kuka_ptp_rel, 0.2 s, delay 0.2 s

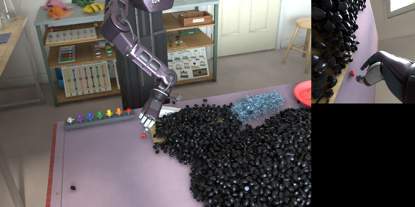R joints 67 34 -121 77 39 -79 100, 468 -312 44, -32 -41 -86, 79 -61 0, 9, tips 13 24 104, 13 55 105, 5 37 62, -8 33 55, -18 33 50. Torso joints 723. Base. Camera 1402 -781 733, -76 42 -49, 52 85 -7

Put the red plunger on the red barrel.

PTP_REL {A1 -0.01, A2 0.06, A3 0.04, A4 0.19, A5 -0.06, A6 -0.12, A7 0.08}
GRIP(8.8)
